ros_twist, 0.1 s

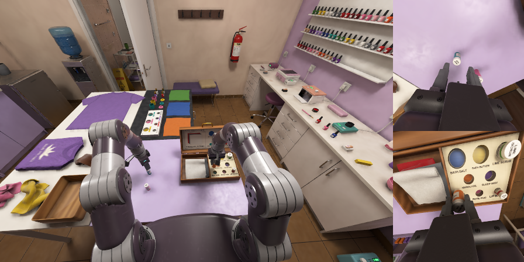R 468 -150 926, 0 1 -100, 3 -100 -1, 29. L 480 290 913, -1 0 -100, -78 -63 0, 44. Base. Camera 25 -5 1662, 70 -4 -71, -6 -100 0

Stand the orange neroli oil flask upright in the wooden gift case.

right_twist: {linear: {x: 0.063, y: -0.089, z: -0.035}, angular: {x: 0.00, y: 0.01, z: -0.08}}
right_gripper: {position: 0.025}
left_twist: {linear: {x: 0.000, y: 0.000, z: 0.000}, angular: {x: 0.00, y: 0.00, z: 0.00}}
left_gripper: {position: 0.044}
cmd_vel: {linear: {x: 0.000, y: 0.000}, angular: {z: 0.00}}
